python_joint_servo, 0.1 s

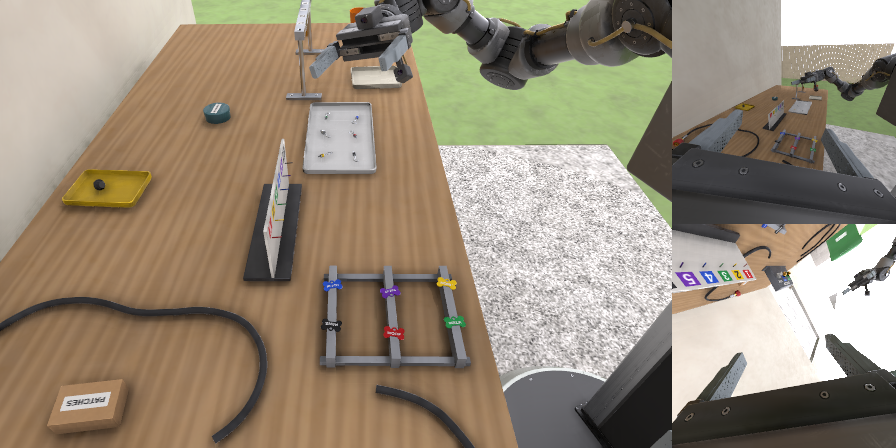R joints -19 53 53 118 -57 29 -96, 426 -452 260, 72 69 -7, -65 70 29, 110. L joints 54 40 -24 102 -63 33 -128, 528 137 315, -1 -100 -7, -98 2 -22, 110. Torso joints 693. Base. Camera 660 158 547, -23 -69 -69, -94 34 -2
right.servo_j([-0.331, 0.922, 0.932, 2.064, -0.997, 0.509, -1.684])
right.gripper.move(0.110)
left.servo_j([0.938, 0.692, -0.411, 1.779, -1.100, 0.572, -2.237])
left.gripper.move(0.110)
torso.move(0.693)
base.move(0.000, 0.000, 0.000)

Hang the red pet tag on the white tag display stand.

right.servo_j([-0.321, 0.914, 0.910, 2.099, -0.986, 0.476, -1.671])
left.servo_j([0.937, 0.693, -0.410, 1.781, -1.099, 0.572, -2.236])
